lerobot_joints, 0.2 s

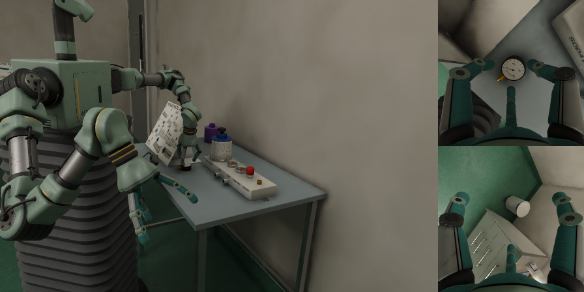R joints 28 34 1 124 102 -152 118, 504 -350 189, 53 0 -85, 70 -56 44, 142, tips 0 -82 147, 71 41 147, -71 41 147. L joints 92 68 -124 122 -133 92 58, 321 402 54, -15 19 -97, 88 48 -5, 64, tips 0 40 147, 34 -20 146, -35 -20 147. Torso joints 405. Base. Camera 740 -914 547, -18 94 -29, 98 21 5
{"right_j1.pos": 28.3, "right_j2.pos": 34.1, "right_j3.pos": 0.6, "right_j4.pos": 124.1, "right_j5.pos": 101.5, "right_j6.pos": -152.1, "right_j7.pos": 117.6, "right_grip.pos": 100, "right_thumb_x.pos": 0.0, "right_thumb_y.pos": -81.9, "right_thumb_z.pos": 146.7, "right_index_x.pos": 70.7, "right_index_y.pos": 40.8, "right_index_z.pos": 146.7, "right_middle_x.pos": -70.7, "right_middle_y.pos": 40.8, "right_middle_z.pos": 146.7, "left_j1.pos": 92.3, "left_j2.pos": 68.4, "left_j3.pos": -123.9, "left_j4.pos": 121.9, "left_j5.pos": -133.1, "left_j6.pos": 91.7, "left_j7.pos": 57.9, "left_grip.pos": 45, "left_thumb_x.pos": 0.0, "left_thumb_y.pos": 39.6, "left_thumb_z.pos": 146.5, "left_index_x.pos": 34.5, "left_index_y.pos": -20.0, "left_index_z.pos": 146.3, "left_middle_x.pos": -35.1, "left_middle_y.pos": -19.9, "left_middle_z.pos": 146.9, "t1.pos": 404.9, "forward.pos": 0.0, "left.pos": 0.0, "turn_left.pos": 0.0}

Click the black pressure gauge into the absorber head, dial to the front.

{"right_j1.pos": 28.3, "right_j2.pos": 34.1, "right_j3.pos": 0.6, "right_j4.pos": 124.1, "right_j5.pos": 101.5, "right_j6.pos": -152.1, "right_j7.pos": 117.7, "right_grip.pos": 100, "right_thumb_x.pos": 0.0, "right_thumb_y.pos": -81.8, "right_thumb_z.pos": 146.7, "right_index_x.pos": 70.7, "right_index_y.pos": 40.8, "right_index_z.pos": 146.8, "right_middle_x.pos": -70.7, "right_middle_y.pos": 40.8, "right_middle_z.pos": 146.8, "left_j1.pos": 88.6, "left_j2.pos": 67.1, "left_j3.pos": -123.7, "left_j4.pos": 119.9, "left_j5.pos": -134.0, "left_j6.pos": 88.5, "left_j7.pos": 59.7, "left_grip.pos": 45, "left_thumb_x.pos": 0.0, "left_thumb_y.pos": 39.9, "left_thumb_z.pos": 145.8, "left_index_x.pos": 34.6, "left_index_y.pos": -20.0, "left_index_z.pos": 146.2, "left_middle_x.pos": -35.6, "left_middle_y.pos": -19.5, "left_middle_z.pos": 146.1, "t1.pos": 404.9, "forward.pos": 0.0, "left.pos": 0.0, "turn_left.pos": 0.0}
